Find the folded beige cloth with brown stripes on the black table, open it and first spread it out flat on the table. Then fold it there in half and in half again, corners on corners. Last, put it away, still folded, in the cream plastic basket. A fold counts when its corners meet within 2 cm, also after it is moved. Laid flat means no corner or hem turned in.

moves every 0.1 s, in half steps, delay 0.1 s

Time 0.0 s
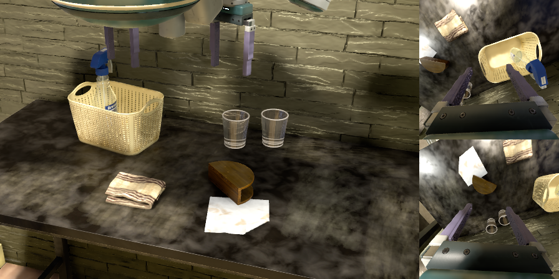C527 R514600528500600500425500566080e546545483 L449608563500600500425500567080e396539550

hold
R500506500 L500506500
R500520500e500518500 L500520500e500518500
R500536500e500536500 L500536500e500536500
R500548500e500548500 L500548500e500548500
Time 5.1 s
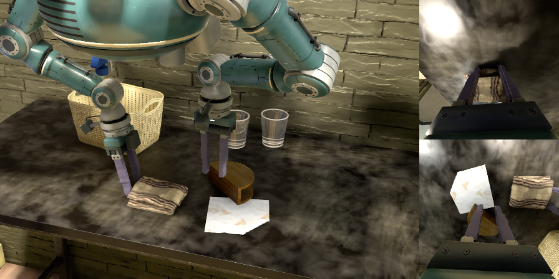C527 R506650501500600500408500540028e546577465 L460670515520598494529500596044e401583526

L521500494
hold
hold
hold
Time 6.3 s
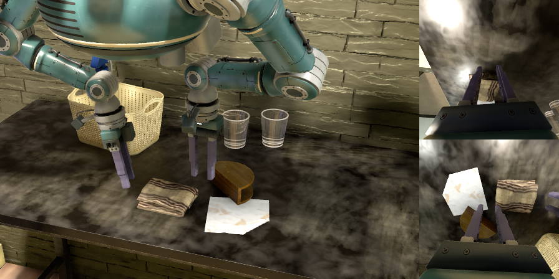C527 R498653500501600502408501538028e541579468 L455665513519598494503505600032e396579524

R468508498502498498500 L478492496494464501500
R468508498502498498500 L476492496494464501500
R470508499502496498500 L476492496493464503500
R469508501 L478492496493464503500
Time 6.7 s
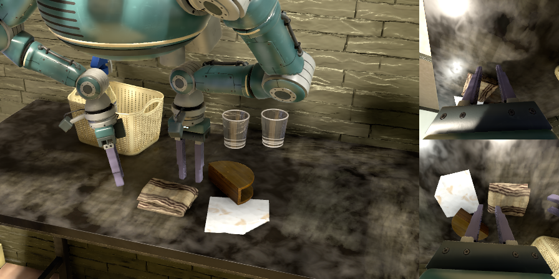C527 R491654500502600503407501536028e536582470 L450663513519598495477510597032e392576521

R469508501502498498500 L476492496493464503500
R468508498502498498500 L476492496493464503500
R468508498502496498500 L478492496493464503500
R469506501 L478494496495464503500
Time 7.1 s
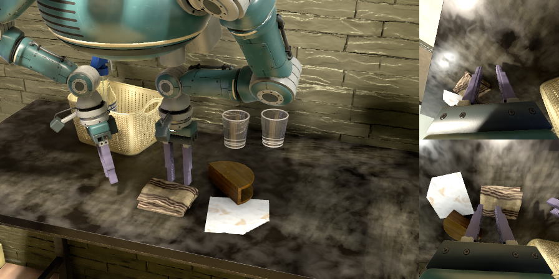C527 R486656500503600504406502535028e532583471 L446662512519598495456513589032e389573519

R470508499502498498500 L476492496495464503500
R470508499502498498500 L477492494493466503500
R468508498502496498500 L476492496493466503500
R467508500 L478492496493464503500
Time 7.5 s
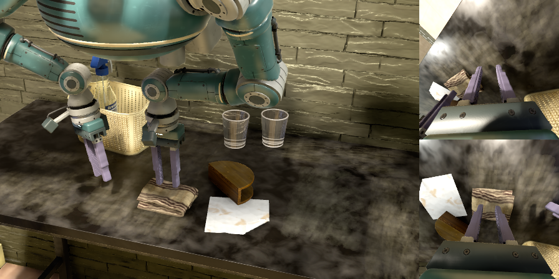C527 R479657500504600506406502533028e526585472 L441660511518598495435515574032e385570515

R470508499502498498500 L478492496493464503500
R470508499502498498500 L478492496493464503500
R469508501502498498500 L478492496493464503500
R469508501502498498500 L478492496494464501500
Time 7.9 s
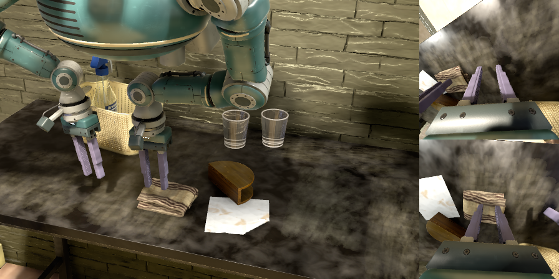C527 R473659500506600507405503531028e520586472 L437658510517598495418517554032e383566512

R472506499 L478494496496466501500
R476504498502496500500 L480494496495470503500
R482504499 L486496498495478503500
R488504500 L490496498498486502500
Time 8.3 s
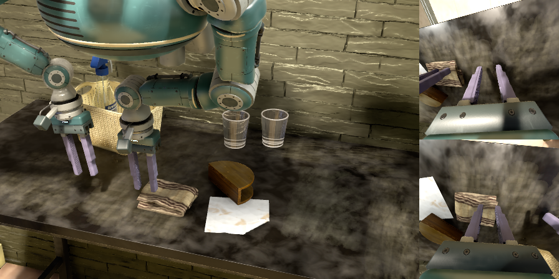C527 R467660500506599509404503529028e513587473 L433657509516599495407517532032e380562507

L494498499498492500500
hold
L500500500500500500500
R500500500
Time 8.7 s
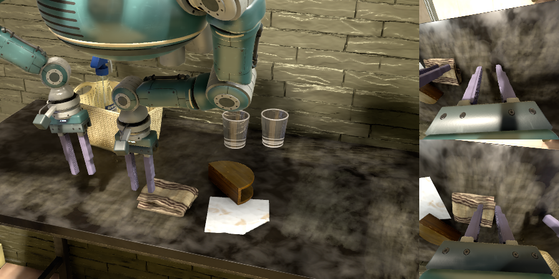C527 R466661500506599509404503529028e512587473 L432656509517598495406518528032e380561507

hold
R496504501502502500500
R491512504504506503500
R487520504504508503500e488502500
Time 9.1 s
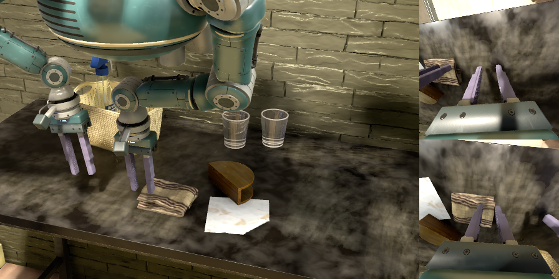C527 R466661500506599510405502530028e512587473 L432656509517598495406517529032e380561506

R489528504504508503500
R493528503
R498526502
R500520500
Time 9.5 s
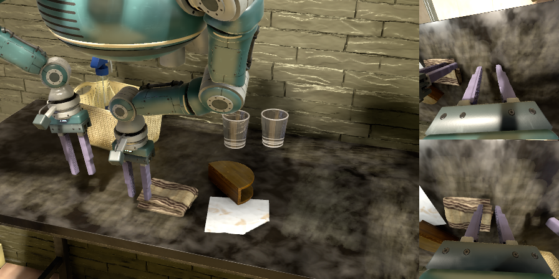C527 R464667501505599511406501535028e509588472 L432656509517598495406517529032e380561506

R500510500
hold
hold
R500500500500500502496
hold
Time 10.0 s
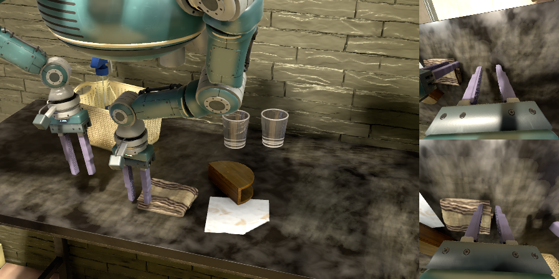C527 R464669501505599511406500534028e508588471 L432656509517598495406517529032e380561506

R500500500500500500500
hold
hold
R500500500500500500496
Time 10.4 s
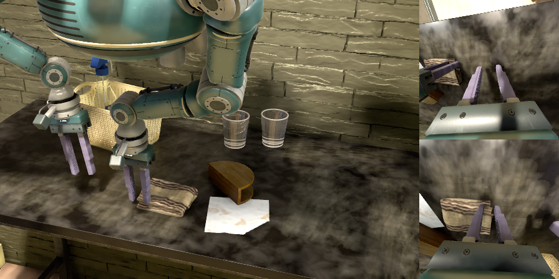C527 R464669501504599511406500534024e508588471 L432656509517598495406517529032e380561506

hold
R500500500500500500496
hold
R500500500500500500496
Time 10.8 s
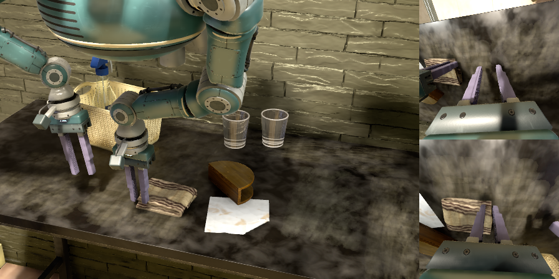C527 R464669501504599511406500534016e508588471 L432656509517598495406517529032e380561506

hold
R500500500500500500497
hold
R500500500500500500497
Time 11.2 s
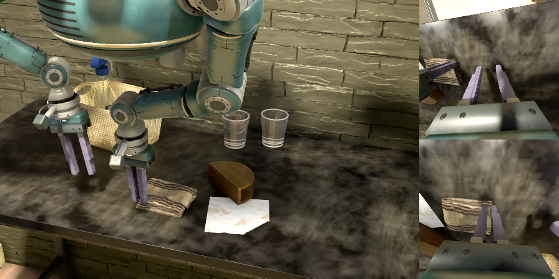C527 R464669501504599511406500534008e508588471 L432656509517598495406517529032e380561506

hold
hold
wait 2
R500486500 L509502496
R500470500 L522504492
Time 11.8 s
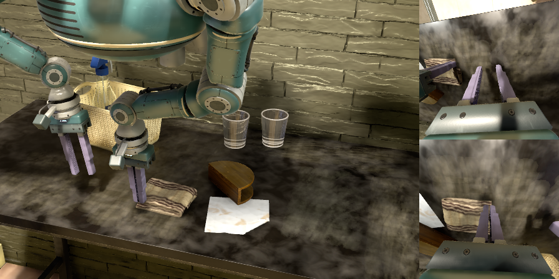C527 R464668501504599511406500534003e508588471 L432656509517598495406517529032e380562506

R506458499499500504500 L537508488500502498500
R514452499500500510500 L543508485500504498500
R529460499498500520500 L546508484498504498500
R539472499499500528500 L546508484498504498500
